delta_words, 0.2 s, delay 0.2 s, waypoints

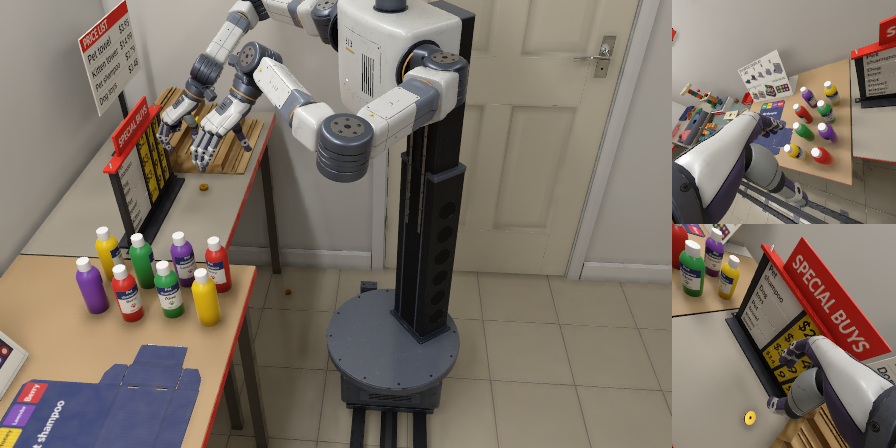R -458 879 1529, 0 100 0, -92 0 -40, 54, tips 15 12 125, 23 81 125, 6 81 125, -10 40 66, -22 39 59. L -266 707 1180, 0 100 0, 86 0 52, 96, tips 15 12 123, 21 -106 124, 4 -106 125, -13 -107 122, -28 -104 102. Base. Camera 1855, -1 61 79, 100 2 0

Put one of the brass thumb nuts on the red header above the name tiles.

R right 20 down 100 away 40 cw 6 close 1t500500500i500500500m500500500r500500500l500500499 L down 1 away 1 B500500500
